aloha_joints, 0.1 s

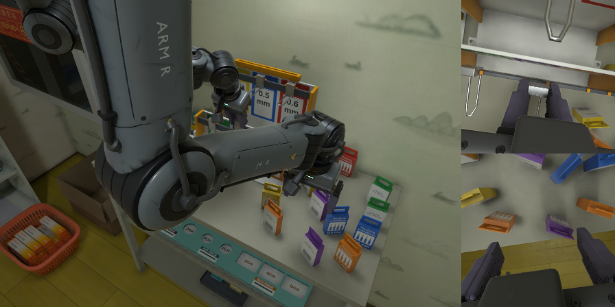R joints -11 -2 0 84 -1 -66 -15, 374 -226 191, 13 3 -99, 26 -97 0, 94. L joints 7 9 -47 76 18 -62 45, 446 82 223, 37 9 -93, 24 -97 0, 25. Torso joints 786. Base. Camera -98 -459 753, 52 55 -65, 72 -69 -1
[0.126, 0.150, -0.819, 1.321, 0.310, -1.088, 0.782, 0.26, -0.185, -0.032, 0.002, 1.470, -0.012, -1.153, -0.259, 1.00, 0.786, 0.000, 0.000, 0.000]

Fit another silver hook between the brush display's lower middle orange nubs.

[0.132, 0.141, -0.805, 1.292, 0.296, -1.068, 0.783, 0.21, -0.185, -0.032, 0.002, 1.470, -0.012, -1.153, -0.259, 1.00, 0.786, 0.000, 0.000, 0.000]
